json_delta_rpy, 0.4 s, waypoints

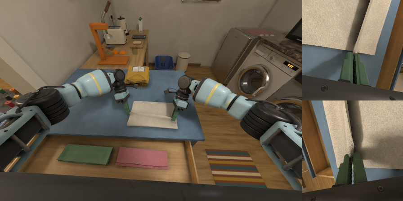R 507 -106 828, -49 24 -84, 87 0 -50, 6. L 541 161 833, -48 -25 -84, -87 0 49, 3. Base. Head 3 48. Camera 183 4 1333, 67 3 -74, 5 -100 0

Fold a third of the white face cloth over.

{"right": {"position": {"x": 0.0, "y": -0.5, "z": 0.8}, "rotation": {"roll": -0.3, "pitch": -0.9, "yaw": 0.0}, "grip": 0.08}, "left": {"position": {"x": 0.6, "y": -0.1, "z": 0.2}, "rotation": {"roll": 0.6, "pitch": -0.9, "yaw": 0.0}, "grip": 0.08}, "base": {"forward": 0.0, "left": 0.1, "turn_left": 0.0}}
